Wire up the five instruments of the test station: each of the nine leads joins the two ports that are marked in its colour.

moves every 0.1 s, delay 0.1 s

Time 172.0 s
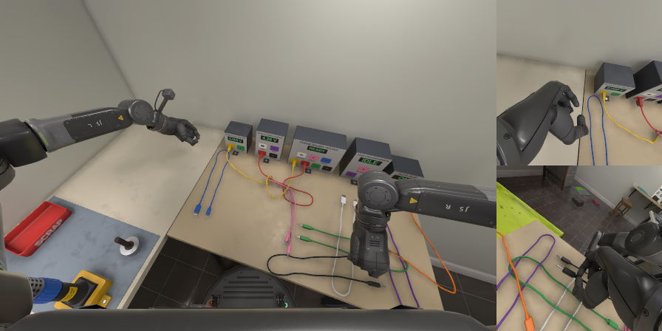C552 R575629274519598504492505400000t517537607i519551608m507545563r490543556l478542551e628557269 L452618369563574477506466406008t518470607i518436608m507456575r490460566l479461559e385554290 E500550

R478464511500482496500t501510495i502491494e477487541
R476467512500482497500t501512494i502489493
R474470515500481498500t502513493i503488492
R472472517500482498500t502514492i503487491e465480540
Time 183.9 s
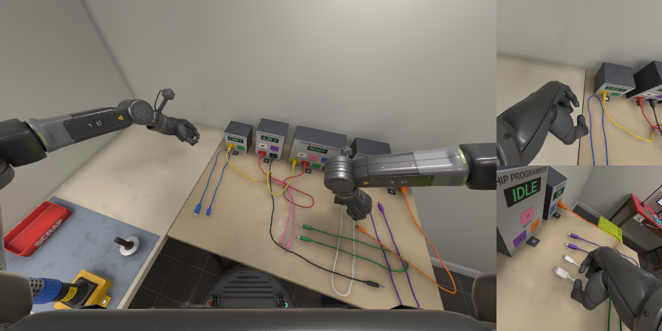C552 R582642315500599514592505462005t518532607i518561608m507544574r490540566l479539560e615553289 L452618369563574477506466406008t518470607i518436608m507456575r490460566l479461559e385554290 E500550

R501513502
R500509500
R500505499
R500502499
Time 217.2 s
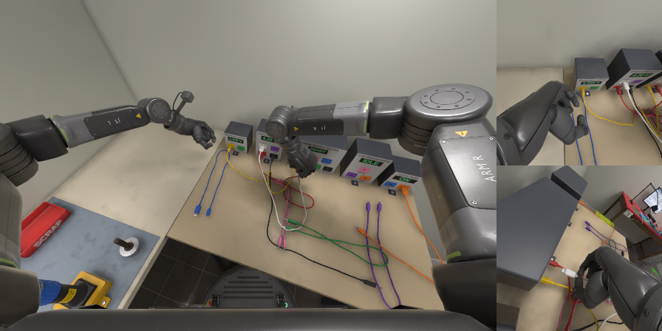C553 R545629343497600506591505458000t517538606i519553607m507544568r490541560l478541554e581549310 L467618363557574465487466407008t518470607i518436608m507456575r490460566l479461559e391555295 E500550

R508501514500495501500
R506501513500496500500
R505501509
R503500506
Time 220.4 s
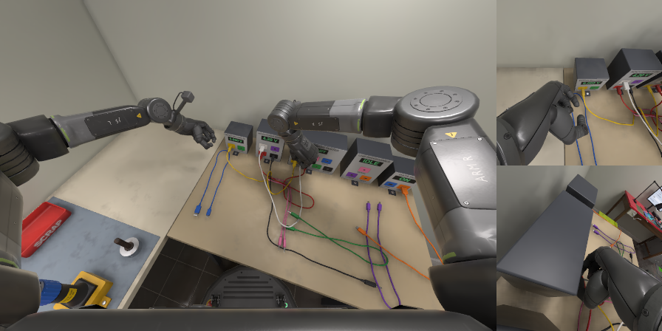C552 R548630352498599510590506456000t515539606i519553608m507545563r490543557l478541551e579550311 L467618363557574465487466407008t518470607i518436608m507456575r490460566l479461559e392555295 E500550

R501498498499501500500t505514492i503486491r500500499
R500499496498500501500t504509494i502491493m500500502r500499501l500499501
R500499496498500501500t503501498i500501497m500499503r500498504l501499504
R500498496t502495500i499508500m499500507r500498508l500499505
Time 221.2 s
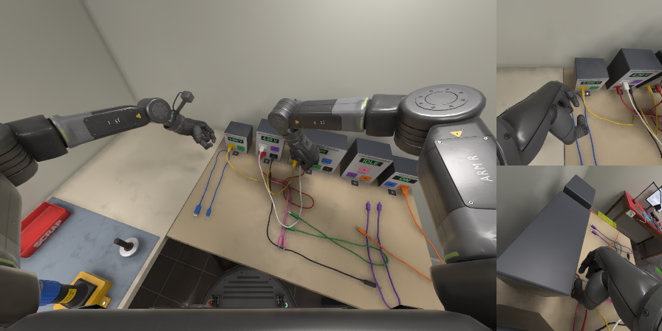C553 R548626350498600509590506456005t517532606i518562607m507543573r490540564l478540557e581548310 L467618363557574465487466407008t518470607i518436608m507456575r490460566l479461559e391555295 E500550

R523491473500499498500l501500502
R534504469500499498500e533493485
R540511467501499498500
R540512467501499498500
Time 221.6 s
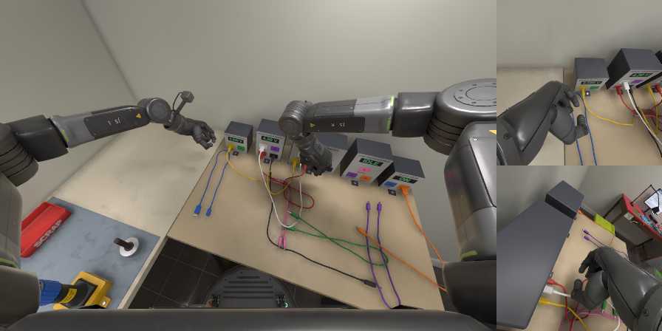C552 R559625339500600509590504457005t517532606i518562608m507543574r490540566l479540559e594544304 L467618363557574465487466407008t518470607i518436608m507456575r490460566l479461559e391555295 E500550

R540513466500499497500
R539512468500499497500
R539511467500499497500
R539511467
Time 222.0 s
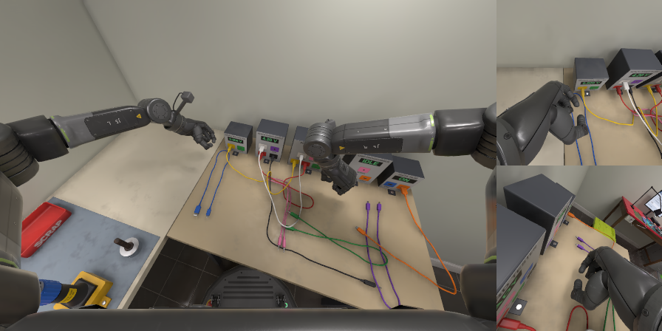C552 R575630325503599510591501459005t517532606i518562608m507543574r490540566l479540559e609546294 L467618363557574465487466407008t518470607i518436608m507456575r490460566l479461559e391556295 E500550

R539512467500499498500
R538512468501499497500
R535510471501499497500
R530509475e521509471
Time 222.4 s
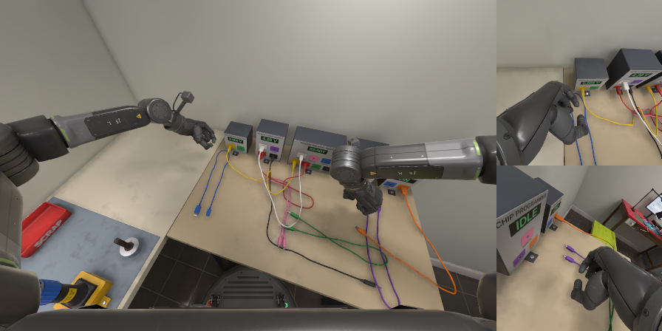C552 R590635314506599511592499460005t517532606i518562608m507543574r490540566l479540559e618548284 L467618363557574465487466407008t518470607i518436608m507456575r490460566l479461559e391556295 E500550

R521506481500500498500e517510476
R513503488e509506486
R506501494
hold
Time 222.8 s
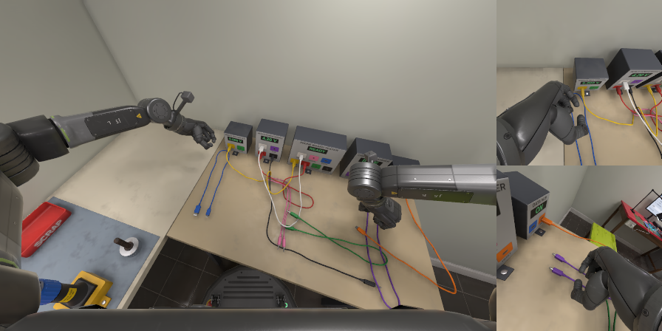C552 R599638306508599511592497460005t517532606i518562608m507543574r490540566l479540559e625551275 L467618364557574465487466407008t518470607i518436608m507456575r490460566l479461559e391556295 E500550

R499499499
hold
hold
hold
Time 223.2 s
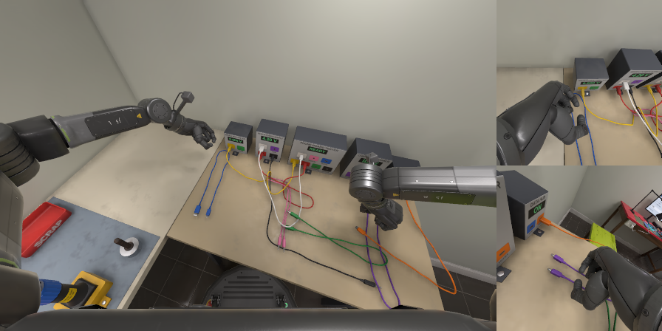C552 R600638305508599511592497460005t517532606i518562608m507543574r490540566l479540559e625551274 L467618363557574465487466407008t518470607i518436608m507456575r490460566l479461559e391556295 E500550

hold
R499498500
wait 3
R501502503
R503506507500499500500
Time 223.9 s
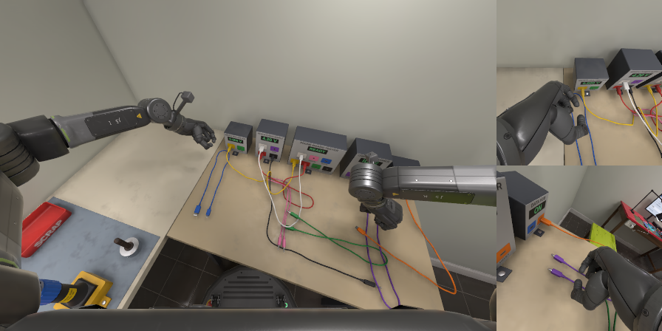C552 R600638305508599511592497460005t517532606i518562608m507543574r490540566l479540559e625551274 L467618364557574465487466407008t518470607i518436608m507456575r490460566l479461559e391556295 E500550

R504510510e498509503
R504513510500499500500e498512503
R503514507500499500500e497511504
R501513503
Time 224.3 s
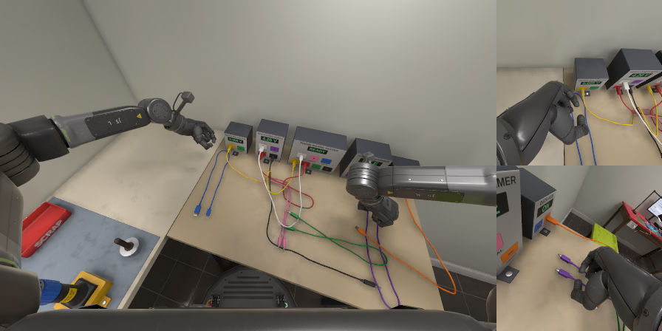C552 R601643310508599511592497461005t517532606i518562608m507543574r490540566l479540559e624554276 L467618364557574465487466407008t518470607i518436608m507456575r490460566l479461559e391556295 E500550

R500509500
R500505499
R500502499
hold
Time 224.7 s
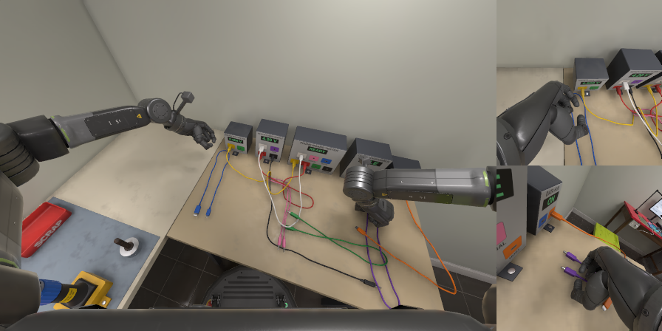C552 R602647311508599511592497462005t517532606i518562608m507543574r490540566l479540559e623556277 L467618363557574465487466407008t518470607i518436608m507456575r490460566l479461559e391556295 E500550

hold
hold
Rt500505500i500495500
hold
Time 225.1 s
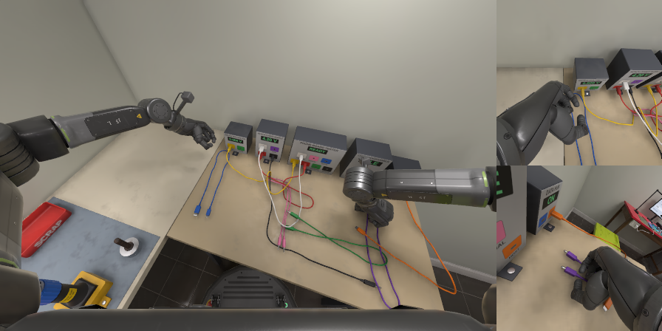C552 R602647310508599511592497462005t517532606i518562608m507543574r490540566l479540559e623556277 L467618364557574465487466407008t518470607i518436608m507456575r490460566l479461559e391556295 E500550

Ri500495500
Ri500495500
Ri501495500
Rt500501500i501495499
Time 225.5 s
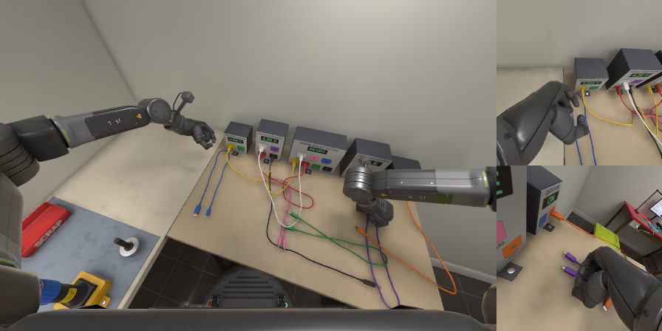C552 R602647310508599511592497462000t517537606i519556608m507543574r490540566l479540559e623556277 L467618364557574465487466407008t518470607i518436608m507456575r490460566l479461559e391556295 E500550

Rt500498500i500499499
Rt501504498i501494497m500500499r500500499
Rt501504498i501495498m500500498r500500497l500500498
Rm500500497
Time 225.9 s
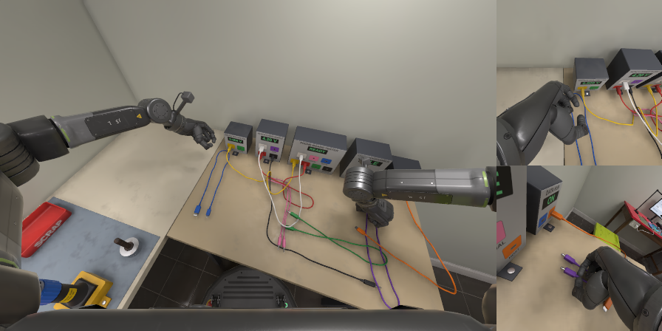C552 R602647310508599511592497462000t518537606i519552608m507543573r490540566l479540559e623556277 L467618364557574465487466407008t518470607i518436608m507456575r490460566l479461559e391556295 E500550

hold
Rr500500498
Rl500500499
hold
R499498500
R500495500
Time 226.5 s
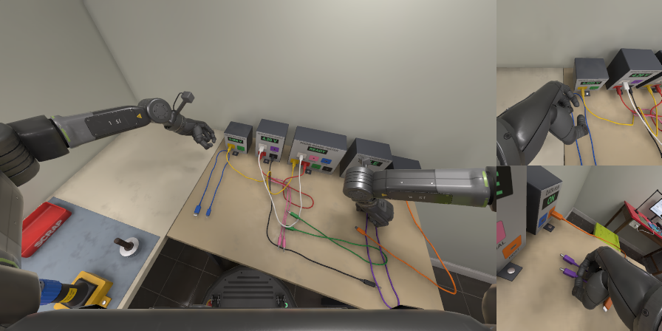C552 R602647310508599511592497462000t518537606i519552608m507543571r490540562l478540556e623556277 L467618364557574465487466407008t518470607i518436608m507456575r490460566l479461559e391556295 E500550

R500490499
R500484499
R500483499
R499485499
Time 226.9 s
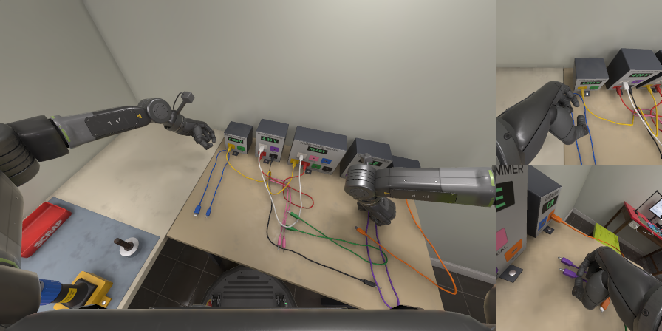C552 R602643311508599512592497462000t518537606i520552608m507543571r490540562l478540556e625554275 L467618363557574465487466407008t518470607i518436608m507456575r490460566l479461559e391556295 E500550

R499490499
hold
hold
hold
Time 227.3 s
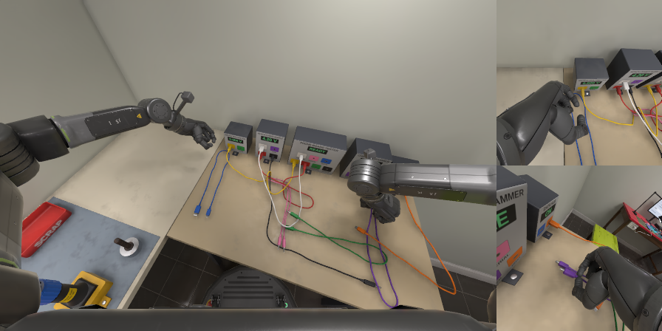C552 R602640311508599511592497462000t518537606i520552608m507543571r490540562l478540556e625553275 L467618364557574465487466407008t518470607i518436608m507456575r490460566l479461559e391556295 E500550

R494495501501498500500
R486491503501495500500
R473486508502491499500
R462484512503488499500
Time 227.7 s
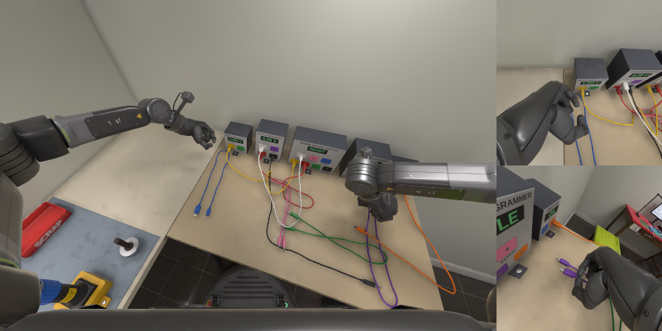C552 R596637312508599513595497468000t518537606i520552608m507543571r490540562l478540556e623552278 L467618364557574465487466407008t518470607i518436608m507456575r490460566l479461559e391556295 E500550

R455482514503486499500e478493530
R454483514503485499500e475491531
R453484515504485499500
R452484515504486500500
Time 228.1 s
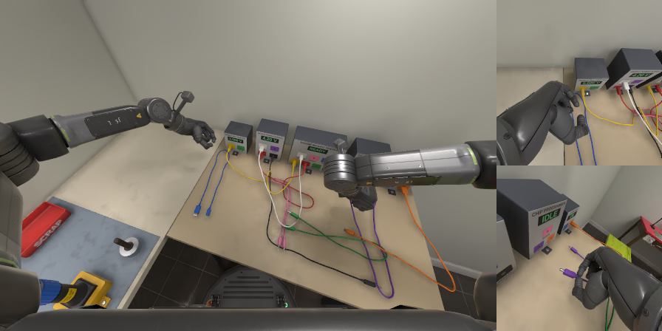C552 R577630319506598520599496489000t518537606i520552608m507543571r490540562l478540556e613550290 L467618363557574465487466407008t518470607i518436608m507456575r490460566l479461559e391555295 E500550

R452486514503487501500
R451487514502487501500
R452489514501489501500e464494525
R451490514501490501500e457486525
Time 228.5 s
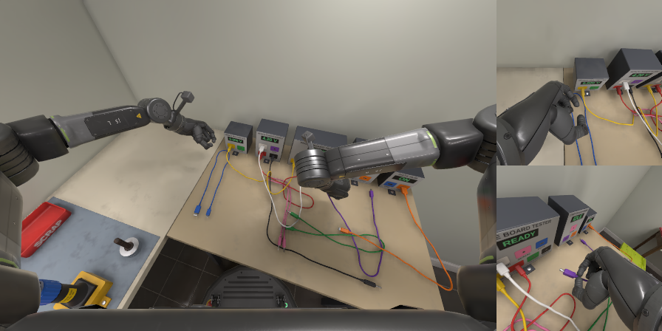C552 R556625325501597523600497507000t518537606i520552608m507543571r490540562l478540556e599548301 L467618363557574465487466407008t518470607i518436608m507456575r490460566l479461559e391555295 E500550

R450492514500492502500e457487522
R450494513499493502500e457494519
R450496513498495503500e457499516
R450498512498497502500e454494514
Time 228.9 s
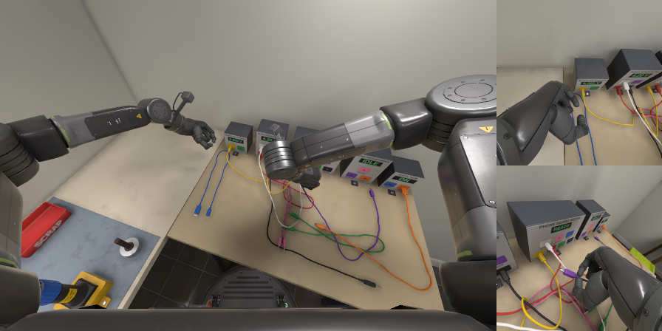C553 R535622331496598522599500517000t518537606i520552608m507543571r490540562l478540556e581544310 L467618363557574465487466407008t518470607i518436608m507456575r490460566l479461559e391555295 E500550

R450498513497500503500e452495511 L501497500500500500500
R451501513495503503500e453505509
R457502512493508503500e459511506
R466503511492513502500
